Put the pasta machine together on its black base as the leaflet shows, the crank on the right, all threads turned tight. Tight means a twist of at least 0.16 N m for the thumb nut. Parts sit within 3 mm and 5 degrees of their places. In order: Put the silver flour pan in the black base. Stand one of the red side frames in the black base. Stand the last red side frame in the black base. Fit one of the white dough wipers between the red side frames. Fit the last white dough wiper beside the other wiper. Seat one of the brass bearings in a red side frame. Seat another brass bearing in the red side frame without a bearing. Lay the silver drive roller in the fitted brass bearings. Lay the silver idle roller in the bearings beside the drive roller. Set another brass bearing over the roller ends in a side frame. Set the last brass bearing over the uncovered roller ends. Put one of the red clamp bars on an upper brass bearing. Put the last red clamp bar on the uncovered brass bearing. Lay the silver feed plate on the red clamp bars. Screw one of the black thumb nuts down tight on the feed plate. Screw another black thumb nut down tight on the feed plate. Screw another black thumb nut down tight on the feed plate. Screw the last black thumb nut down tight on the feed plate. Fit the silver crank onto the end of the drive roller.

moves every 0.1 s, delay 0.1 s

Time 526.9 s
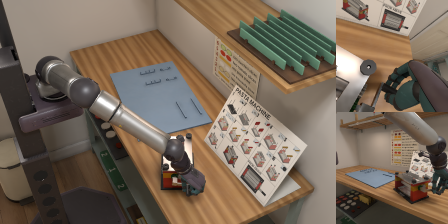C540 R519796493476597503597525491012t514530624i524557624m505558625r490543556l478541551e432691509

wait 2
Rt504514496i498494498m500493497
Rt500499500i500499500m500499500
Rt500498500i500502500m500502500
Rt501497500i501504500m500504500
Rt501494500i500510500m500511500r500499502l500499501
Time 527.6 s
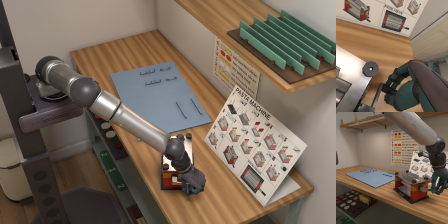C540 R519796494475597503597525492017t513527625i524558625m505560625r490543556l478541551e433691510

Rt501495500i500509501r500496503l501497503
Rt501498500m501506500r500499505l501498505
Rt501501500i500503501r500499504l500499503
Rl500500502
Ri500501500r500501504l500500502
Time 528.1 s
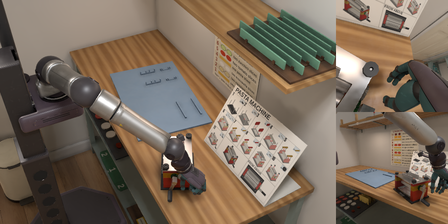C540 R519796494475597503597525491030t515523625i524568626m506569625r490541561l479539555e433691510

R499497501r500501504
R499493500r500500502l501500502
R499487499r500499501
R499482498r500499501l500500502
R499482498
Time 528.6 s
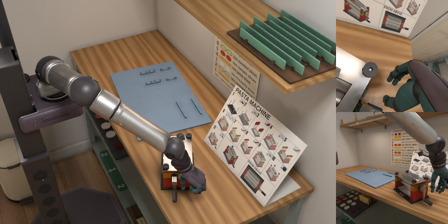C540 R519794494475597503597525491030t515524625i524569626m506569625r490541565l479539558e432690510

hold
R498494500
hold
hold
hold
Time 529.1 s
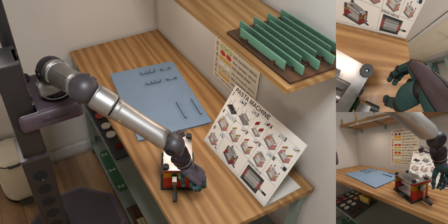C540 R519790493475597503597525491030t515524625i524569626m506569625r490540566l478539559e431687510

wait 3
R499499500
hold
hold
R499490500
R499480500
R497464499
R495453498e485476503
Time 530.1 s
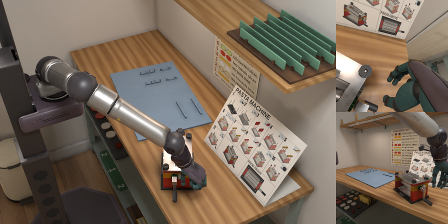C540 R519785493476597503597525491030t515524625i524569626m506569625r490540566l478539559e430684511

R492445495e482474503
R490442493e481474503
R488444490e481475503
R487449489e481478503
R484464486
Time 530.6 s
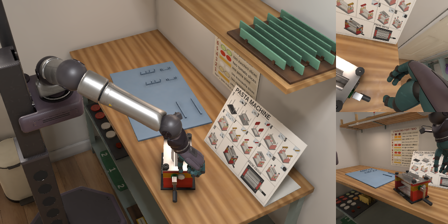C540 R515763490476597503597525491030t515524625i524569626m506569625r490540566l478539559e422673512

R484478486
R487491489
hold
hold
hold
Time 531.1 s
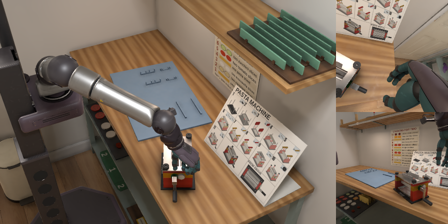C540 R511757486476597503597525491030t515524625i524569626m506569625r490540566l478539559e418671511

hold
hold
hold
hold
hold
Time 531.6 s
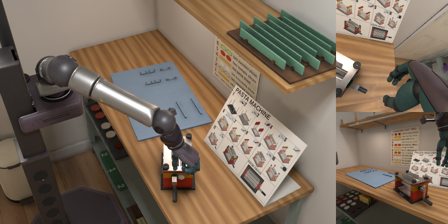C540 R511757486475597503597525491030t515524625i524569626m506569625r490540566l478539559e418671511

hold
hold
hold
hold
hold
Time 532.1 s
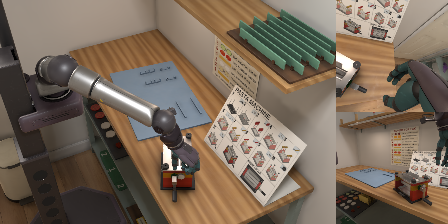C540 R511757486475597503597525491030t515524625i524569626m506569625r490540566l478539559e418671511

done
